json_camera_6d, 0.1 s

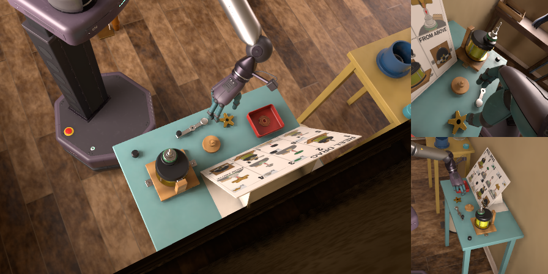R 66 -82 1081, -2 49 87, -81 50 -30, 63, tips 15 8 125, 24 86 125, 6 86 126, -10 40 66, -22 39 60. Base. Camera 1891, 12 -35 -93
{"arm": {"position": [0.066, -0.082, 1.081], "rotation": [0.589, 0.713, -0.380, -0.808, 0.505, -0.304], "gripper": 0.063, "thumb": [0.015, 0.008, 0.125], "index": [0.024, 0.086, 0.125], "middle": [0.006, 0.086, 0.126], "ring": [-0.010, 0.040, 0.066], "little": [-0.022, 0.039, 0.060]}, "base": [0.000, 0.000, 0.000]}

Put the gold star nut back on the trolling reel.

{"arm": {"position": [0.089, -0.088, 1.142], "rotation": [0.580, 0.771, -0.263, -0.809, 0.507, -0.296], "gripper": 0.063, "thumb": [0.015, 0.008, 0.125], "index": [0.024, 0.086, 0.125], "middle": [0.006, 0.086, 0.126], "ring": [-0.010, 0.040, 0.066], "little": [-0.021, 0.039, 0.060]}, "base": [0.000, 0.000, 0.000]}
